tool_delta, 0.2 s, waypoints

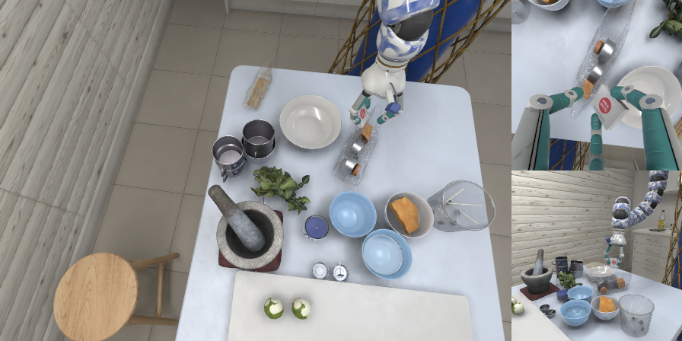R 266 616 377, 3 98 -18, -85 12 52, 47, tips 0 -31 147, 28 16 147, -27 15 146. Camera 761, -2 94 35, 100 2 0

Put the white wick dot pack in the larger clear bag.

R494470504488486499486t500500500i486498496m514498495
